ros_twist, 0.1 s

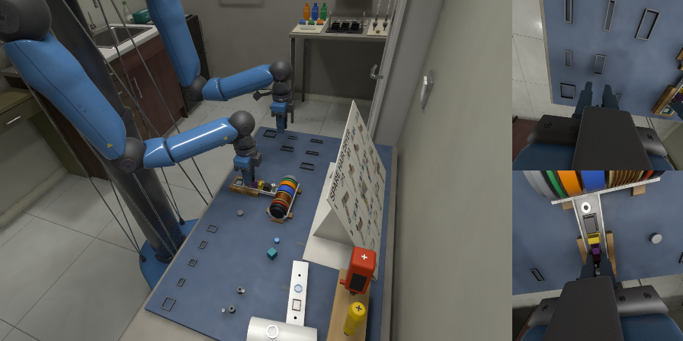R 381 30 899, 0 0 -100, 0 -100 0, 13. L 424 274 953, 0 0 -100, -1 -100 0, 22. Base. Camera 691 -586 1566, -31 67 -68, 93 35 -8

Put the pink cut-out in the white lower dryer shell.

right_twist: {linear: {x: -0.009, y: 0.000, z: -0.024}, angular: {x: 0.00, y: 0.00, z: 0.00}}
right_gripper: {position: 0.009}
left_twist: {linear: {x: 0.000, y: 0.000, z: 0.000}, angular: {x: 0.00, y: 0.00, z: 0.00}}
left_gripper: {position: 0.022}
cmd_vel: {linear: {x: 0.000, y: 0.000}, angular: {z: 0.00}}
